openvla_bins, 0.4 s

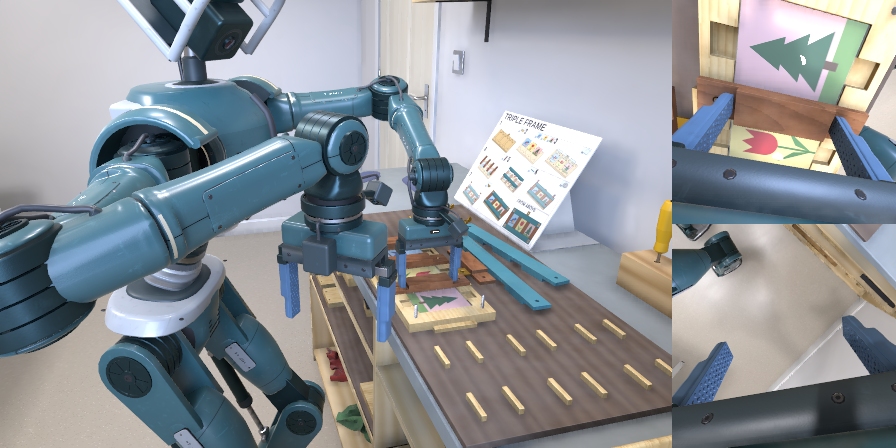R 0 110 599, 2 93 37, 89 15 -43, 110. L 181 104 995, 3 93 37, -98 10 -18, 97. Base. Camera 515, -2 -93 -36

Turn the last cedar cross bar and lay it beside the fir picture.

128 128 128 128 128 128 255 128 115 123 128 126 128 224 128 128 128
